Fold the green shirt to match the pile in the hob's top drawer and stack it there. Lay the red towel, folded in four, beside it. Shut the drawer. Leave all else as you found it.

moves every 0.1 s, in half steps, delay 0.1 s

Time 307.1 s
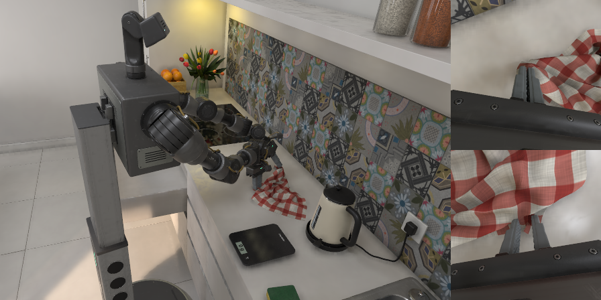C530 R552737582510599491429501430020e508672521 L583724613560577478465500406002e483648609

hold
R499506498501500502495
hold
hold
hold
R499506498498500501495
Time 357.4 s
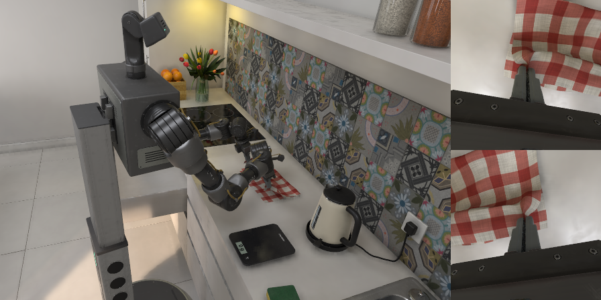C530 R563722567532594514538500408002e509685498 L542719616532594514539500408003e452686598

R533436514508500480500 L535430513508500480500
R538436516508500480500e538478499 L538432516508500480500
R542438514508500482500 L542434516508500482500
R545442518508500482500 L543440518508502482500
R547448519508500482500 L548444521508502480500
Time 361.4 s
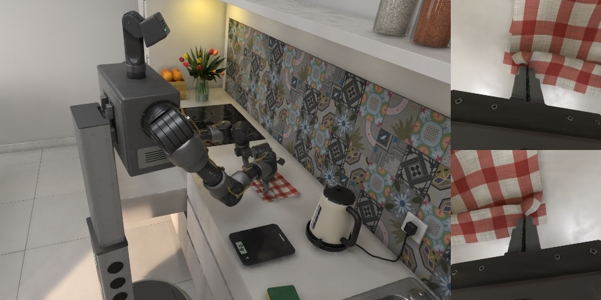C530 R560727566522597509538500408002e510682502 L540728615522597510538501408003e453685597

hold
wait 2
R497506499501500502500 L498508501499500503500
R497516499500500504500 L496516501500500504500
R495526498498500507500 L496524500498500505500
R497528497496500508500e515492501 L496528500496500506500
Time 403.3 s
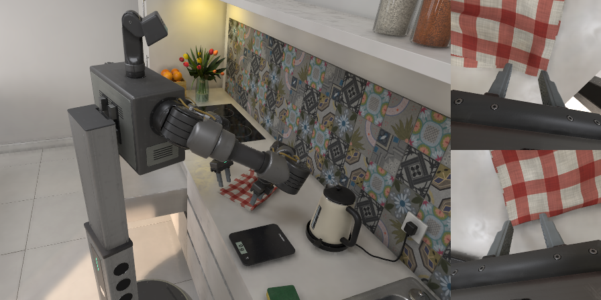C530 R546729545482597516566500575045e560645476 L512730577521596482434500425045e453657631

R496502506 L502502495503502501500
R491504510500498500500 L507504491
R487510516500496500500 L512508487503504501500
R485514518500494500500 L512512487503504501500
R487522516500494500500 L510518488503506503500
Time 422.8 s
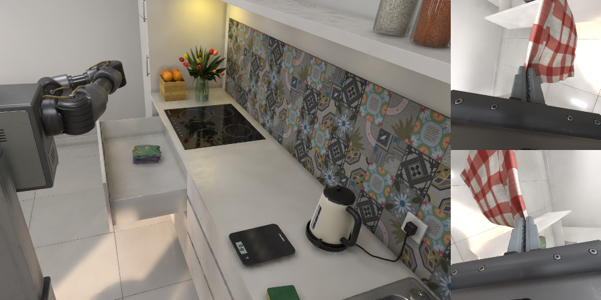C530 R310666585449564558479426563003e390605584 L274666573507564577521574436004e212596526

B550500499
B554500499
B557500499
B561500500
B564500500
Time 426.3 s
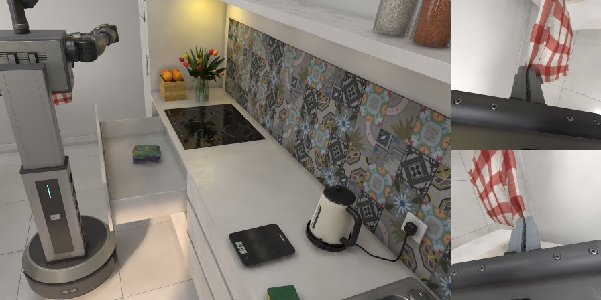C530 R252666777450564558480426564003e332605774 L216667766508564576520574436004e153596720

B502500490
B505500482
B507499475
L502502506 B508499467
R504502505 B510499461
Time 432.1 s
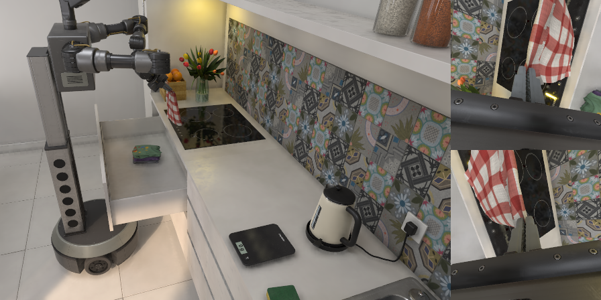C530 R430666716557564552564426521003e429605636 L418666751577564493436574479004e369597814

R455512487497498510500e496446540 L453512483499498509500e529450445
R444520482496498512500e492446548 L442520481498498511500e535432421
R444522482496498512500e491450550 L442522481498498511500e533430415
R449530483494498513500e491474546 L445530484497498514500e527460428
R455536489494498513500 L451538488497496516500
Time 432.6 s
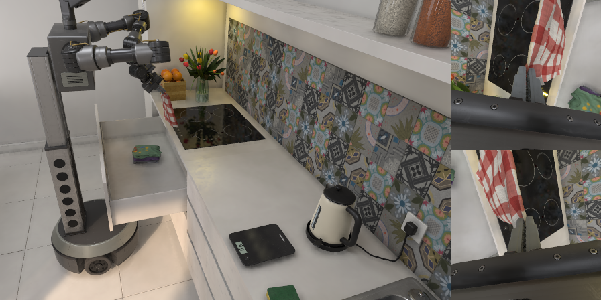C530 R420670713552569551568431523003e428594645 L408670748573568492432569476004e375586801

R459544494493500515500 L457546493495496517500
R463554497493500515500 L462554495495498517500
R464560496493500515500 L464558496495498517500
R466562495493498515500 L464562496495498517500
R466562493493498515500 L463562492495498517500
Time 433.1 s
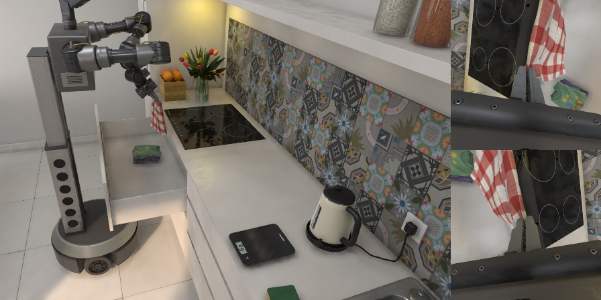C530 R410681711543577547576441527003e428599651 L397681745563577491424559472004e379590795

R466560493493500515500 L462560490497498516500e500570517
R466558493492502514500e497546510 L463556492497498516500e498568511
R464556494492502514500e495542515 L464556494497498516500e495562515
R462558495492502512500 L463560497497498516500e493556511
R464554494492502512500 L464556494497500514500
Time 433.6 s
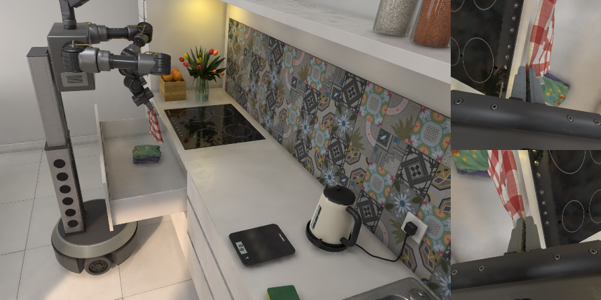C530 R402696709533584542582452531003e428612651 L389696744553584490418548469004e379606798

R463556492492502514500 L463556492499500513500
R465556492492502514500 L463556492499498513500
R465556492492500514500 L465556492499498515500
R464558490492500514500 L464556490497498516500
R462556490494500513500 L464554490497500516500
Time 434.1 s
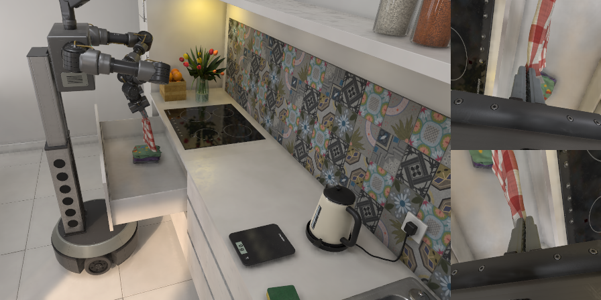C530 R393710708525590536587463532003e426624653 L380710742543590490413538468004e377620800

R462556490493502511500 L464556490497500514500
R464556490493502511500 L464556490497500514500
R466556489492500512500e486544497 L464556490497498514500
R467554486492500512500e486542492 L464554490497500514500
R468550488493500511500e486538492 L465552487498500511500
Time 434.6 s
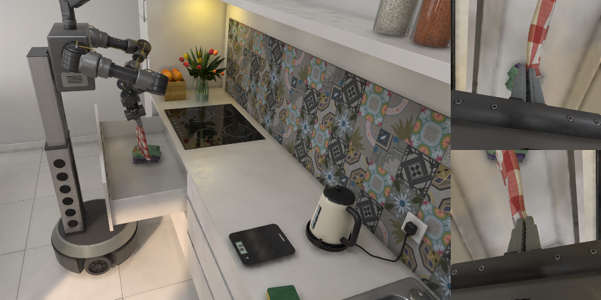C530 R384723706516594530590474534003e423637651 L372723740532594488410526466004e372633803

R471546490495500510500e487538488 L471546490498500511500e485536499
R478536491496500508500 L478536491499500509500
R482526492496500506500 L485524493498500507500
R490514495 L490514495
hold
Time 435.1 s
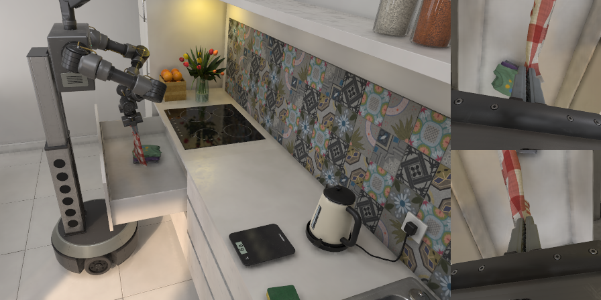C530 R378734703509596526592482535003e420645649 L365734737524596487408518466004e369642803

hold
hold
hold
hold
hold
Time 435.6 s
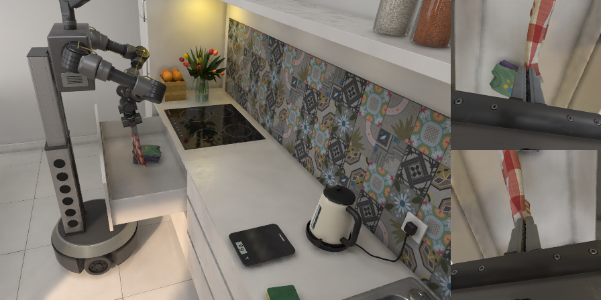C530 R378734703509596525592482535003e419646650 L365734737523596486408517466004e368643803

R502500499 L502500499
hold
hold
hold
hold
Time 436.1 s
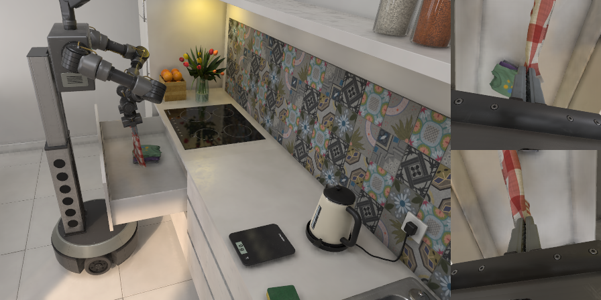C530 R378734703509596525592482535003e420646649 L365734737523596486408517466004e368643803

hold
R499502498 L500502500
R499512498e500512496 L499512498e501512497
R499528498e501528497 L499528498e501528497
R500544500e499544498 L498544501e499544498
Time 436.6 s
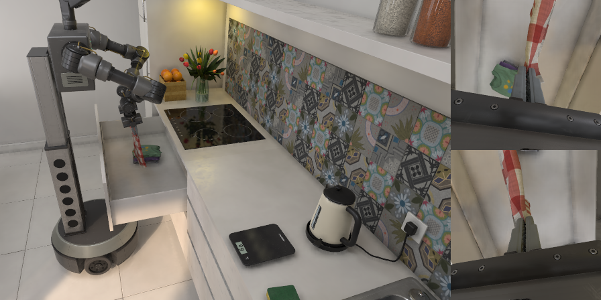C530 R378735703509596525592482535003e419646649 L365735737523596486408517466004e368643803

R500556500e498554494 L501556502e494554502
R501556502e498554494 L501556502e494554502
R500550500e499548496 L500550500e498550501
R498544501e502544499 L497544499e500544500
R497540499e502540499 L497540499e502542499
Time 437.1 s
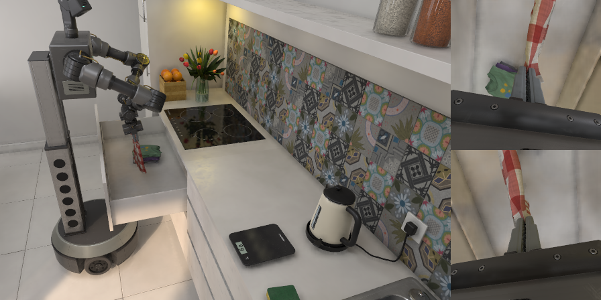C530 R378747703509596525592482535003e419658648 L365747737523596486408517466004e367655803

R500542500e500542500 L500542500e500544500
R500542500e502542499 L500542500e502544499
R500546500e502546499 L501546502e500546500
R500540500e503542501 L500540500e504542499
R500530500e504532505 L500530500e508532497
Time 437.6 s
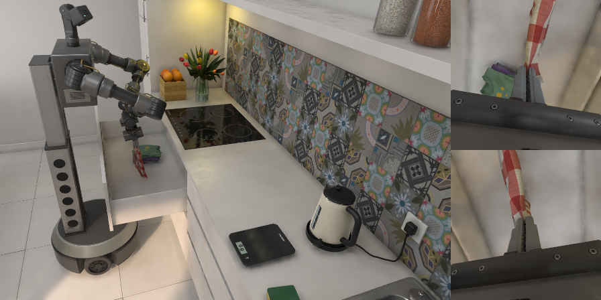C530 R378758703509596525592482535003e419669648 L365758737523596486408517466004e368666803

Re504516505
hold
hold
hold
hold
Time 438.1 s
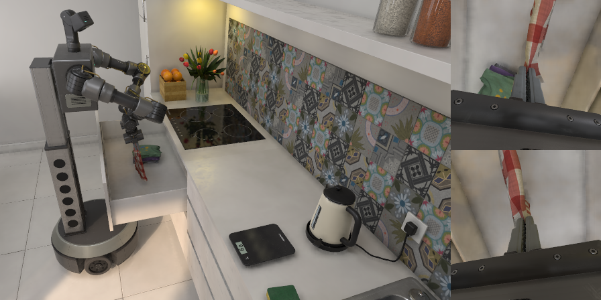C530 R378761703509596525592482535003e420673649 L365761737523596486408517466004e369670803

R497502499501502502500 L498502501
R484506497499504503500 L490506497501502502500
R469510492500506504500 L482508496501506504500
R456514491498510507500 L475514494501510508500
R455520487498514507500 L473520495502512510500
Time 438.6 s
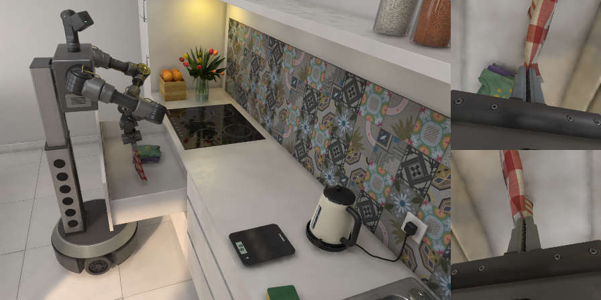C530 R374763702508597525593484532003e419675650 L363763737522597486407516468004e368671802

R465526492498514507500e484526508 L480528497502514510500
R479532495498514507500 L489530498501512508500
R500534500500510506500 L505534502502510506500
R514538503501506504500 L519538506
R526538507 L529540509503502501500
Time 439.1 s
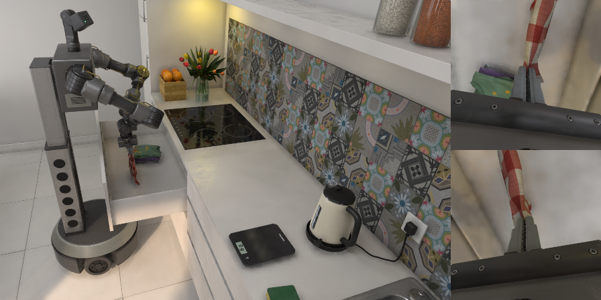C530 R369770701505597523597490522003e415681650 L360770736514598486403510477004e367674802

R529538509504500499500 L532538512504500499500
R532534512505498496500 L533534514503498497500
R534532511504496494500 L533530514502496495500e496508500
R537528514502496495500 L535528513502496493500e497508497
R539526513502496495500 L535526513502496493500
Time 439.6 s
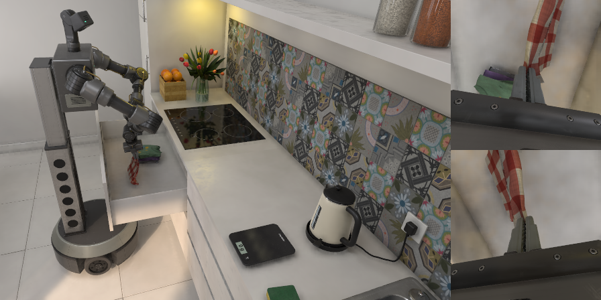C530 R376779703507596526596487523003e414685643 L368778739516598489404513476004e364678802

R542526514502496495500 L535526513502496495500
R543526514502496495500e500498500 L535526515502496495500
R542526514502496495500e501498504 L535526513502496495500e487518500
R542526516504496494500e500500506 L535526513502496493500e479526506
R540526515504496494500 L535526513502496493500e482526502
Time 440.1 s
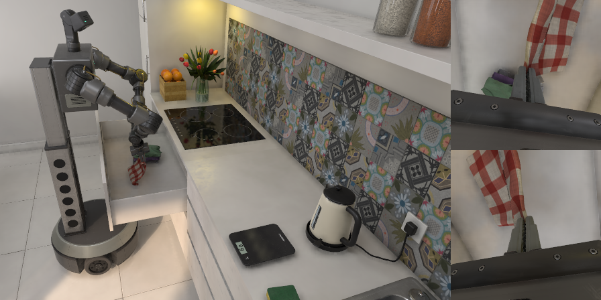C530 R386785707510596528595483526003e414685643 L377785742520597491405517473004e363680802

R540526515502496495500 L535528513502496493500
R539528513502498493500 L535528513502496495500
R539530513502498493500 L533528514502498495500
R538530511502498493500 L533528514502498495500
R537528514502496495500 L533530514504496492500
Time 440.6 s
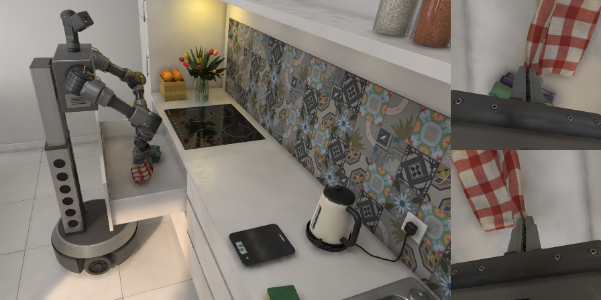C530 R396792710514594530593477529003e413687645 L385792745525597493407522471004e360685801

R537530514502496495500 L535530513504496492500
R536530512502496493500e483522500 L532530512502498493500
R536530512502498493500 L534530511502498493500
R536530512504498492500 L532530512502496493500
R537530514504498494500 L532530512502496493500
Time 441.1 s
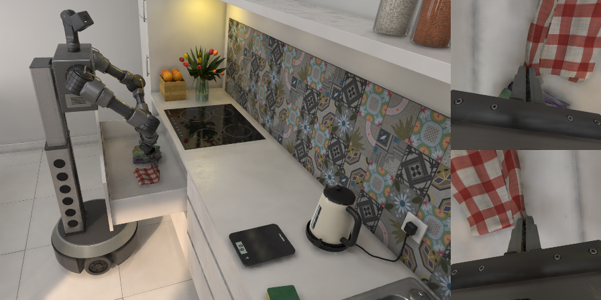C530 R405799714518593532591472531003e409691646 L393799748531595496409528469004e360689798

R536532512502498493500 L531530514502496495500
R533528514502498495500 L532528512502498495500
R529526510502496495500 L527526509502498495500e487524483
R524520508 L520520508502498495500
R515514507500498496500 L515514505500498496500
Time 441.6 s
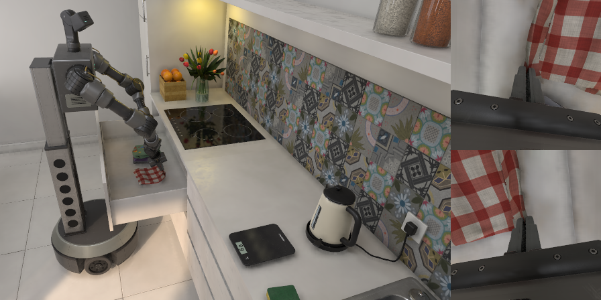C530 R413807717521592534589468532003e405695650 L400807751535594498411532467004e358693793

R508508504 L510506503
hold
R502500499 L500500500
hold
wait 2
R492500496499500503500 L492500496501500502500
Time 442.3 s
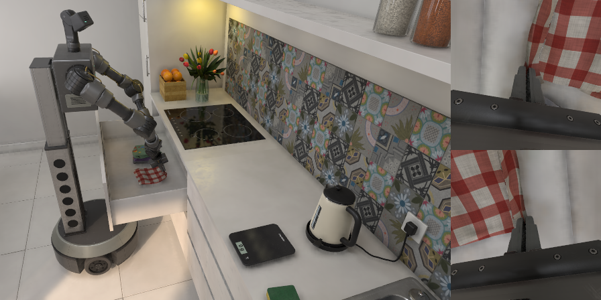C530 R415808717522591534588466533003e404696652 L402808752536593499412534467004e357695792

R482502492498500507500 L483502494500498506500
R470504488498500511500 L472506487499498513500
R465506485497500516500 L467508485497498516500
R462508484495500517500 L461510482498500518500
R462510484495500517500 L460510485498500518500
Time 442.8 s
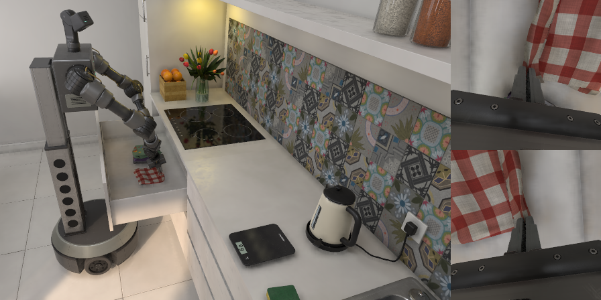C530 R409809715515593533591474533003e404696651 L397809750528596498410526466004e357696791

R461512487495498517500e498500505 L460510485497498516500
R463512486495498515500 L462512489497498514500
R464512490497498514500 L461514487497498514500
R464516488497498514500 L464516488497498514500
R465518487497498514500 L464518488497498514500
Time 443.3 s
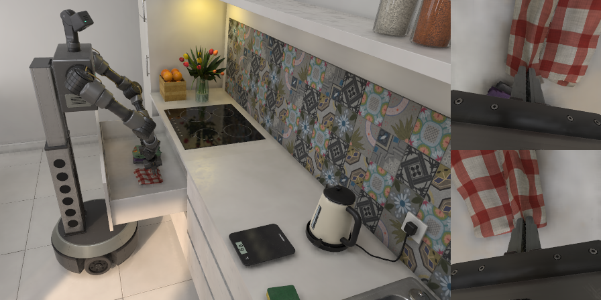C530 R400812712502595530593487535003e403697651 L387812746516599496408514464004e356698789

R466518489497498514500 L464520488497498514500
R469520490496498512500 L466520489496500512500e497510486
R469522490497498510500 L469522490497500510500e496510484
R471524491498500507500 L471524491498500507500
R473526491498500505500 L473526491498498505500
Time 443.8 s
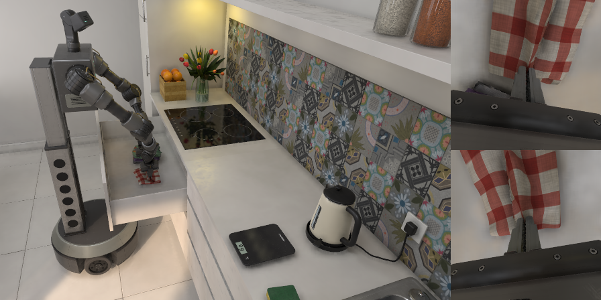C530 R392817709493596527593497537003e400700651 L379817743507600493407504463004e354701786

R476526492 L478526491
R480526492499500503500 L480526492499500503500
R485520495 L485522495
R489516498499500503500 L490516497499500503500
R495508498
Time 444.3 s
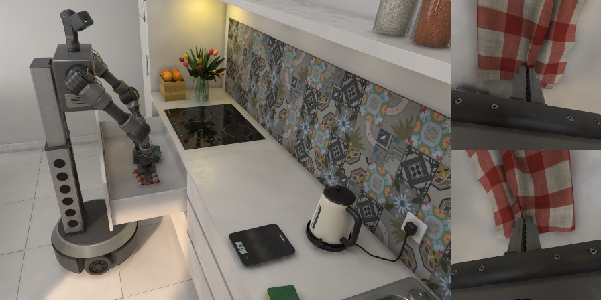C530 R387823708490596526593500536003e395705653 L374823742504600492407501463004e351705782

hold
hold
hold
R497504497500500500514 L496500500500500500514
R492504495500500500517 L491502499500500500517
R489504493 L488502496
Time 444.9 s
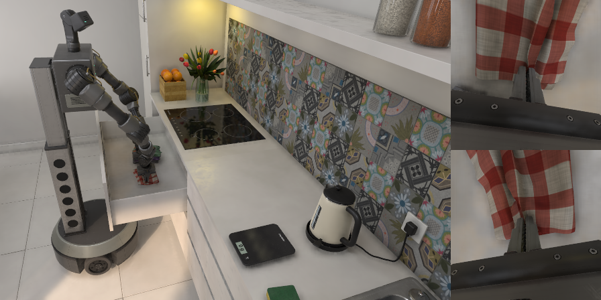C530 R387823708490596526593500536004e394705653 L373824741504600492407500463009e351706781

R490500495500500500517 L490500495500500500513
R490498497 L490498495
R490500497500500500508 L490500497500500500508
R490500497 L490500495
R490500495500500500509 L490500495500500500509
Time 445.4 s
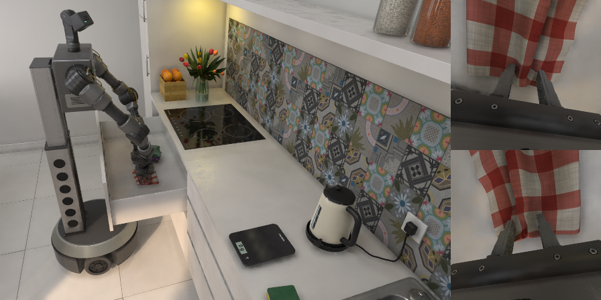C530 R384824706490596526593500536037e394706652 L371824741504600492407500463037e350706782

R490500495 L490500495
R490500495 L492500496
L495500498
hold
L497500499
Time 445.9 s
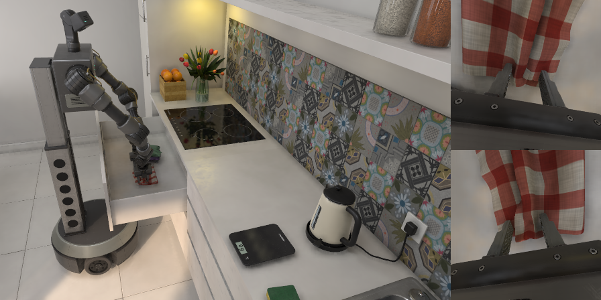C530 R382824706490596526593500536046e394706650 L369824740504600492407501463046e349707783

hold
hold
hold
R503500501500500500506 L503500501500500500506
R505500502500500500512 L505500502500500500512
R508500504 L508500504
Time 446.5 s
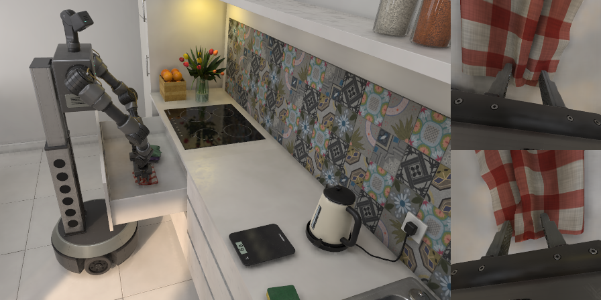C530 R383824706490596526593500536055e394706650 L369824740504600492407500463053e349707783

R508500504500500500506 L508500504500500500506
R508500504 L510500503
R507500502500500500506 L509500501500500500506
R507500502 L507500502
R507500502500500500506 L505500502500500500506
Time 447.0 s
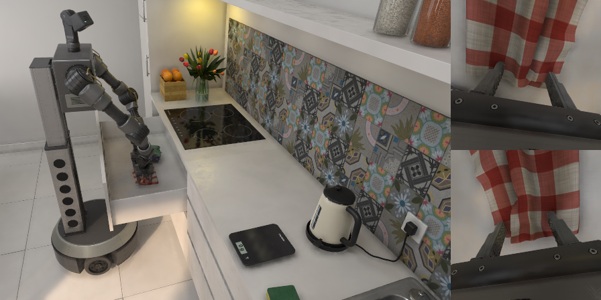C530 R384824706490596526593500536070e394706651 L371824740504600492407500463070e349706782

R506500504 L508500504
R506500504 L508500504
hold
hold
hold
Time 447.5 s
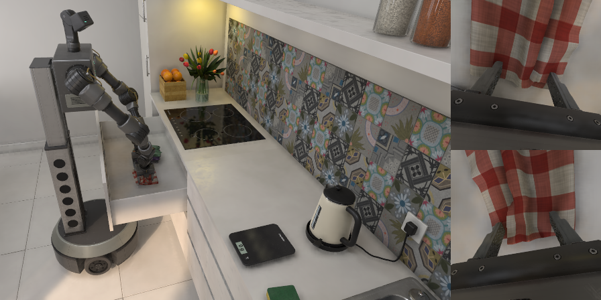C530 R386824707490596526593500536076e394706652 L372824741504600492407500463076e350706782

hold
R500502500
R500504500499500498500 L500502500502500499500
R500504500 L500506500
R499506498500500496500 L499508498501502497500
R499506498 L500508500501502497500
R499508498500500496500 L500508500500500496500
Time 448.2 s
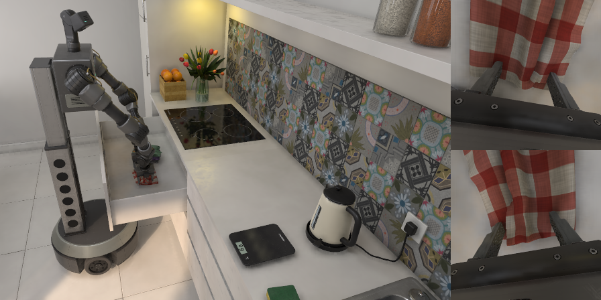C530 R386825707492596526593498536076e393706653 L372825741505600493407502464076e349707781

R503506501 L498508501501500497500
R500508500 L498508501
R500500500 L500500500500500500500
R500500500500500500497
R500500500500500500490
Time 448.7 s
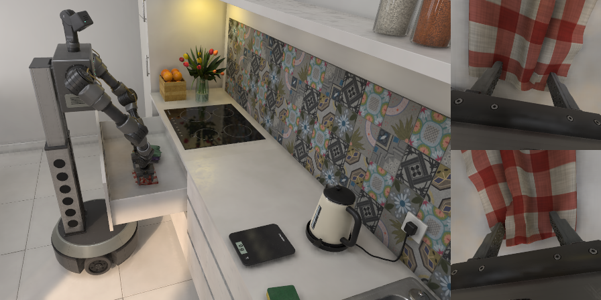C530 R386825707493596526593497537076e392707653 L372826741506600493407503463076e349707780

R500500500502500499490
R500500500501500497508
hold
hold
hold
